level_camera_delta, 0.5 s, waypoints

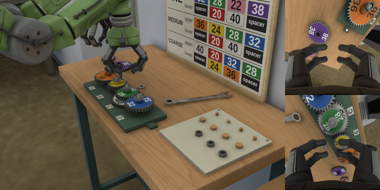R -74 380 875, 0 100 1, -100 0 -5, 26, tips 18 -21 130, 18 21 131, -18 20 131, -18 -20 131. L -179 355 1082, 0 100 1, -59 0 -81, 25, tips 18 21 130, 18 -20 130, -18 -20 130, -18 20 130. Base. Camera 466, -3 47 88, 100 7 0

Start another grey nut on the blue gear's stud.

R609515350500429500498t500501500i500500500r500500500 L517507396500504500499t500499500i500500500m500500500r500500500 B500500500
